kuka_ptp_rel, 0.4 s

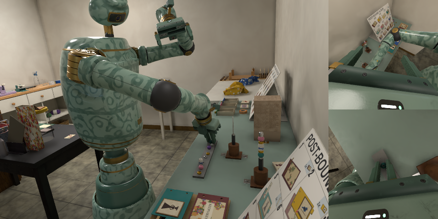R joints 79 21 -104 94 -133 57 8, 474 7 806, 19 36 -91, 86 -51 -2, 17. L joints 99 23 -54 126 -123 85 -1, 364 -66 1251, 26 -79 -56, -96 -22 -15, 110. Torso joints 319. Base. Camera 483 -941 1232, -21 94 -27, 98 18 -11

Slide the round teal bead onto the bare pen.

R: PTP_REL {A1 3.67, A2 1.90, A3 1.16, A4 4.01, A5 0.86, A6 3.43, A7 0.68}
R: GRIP(13.5)
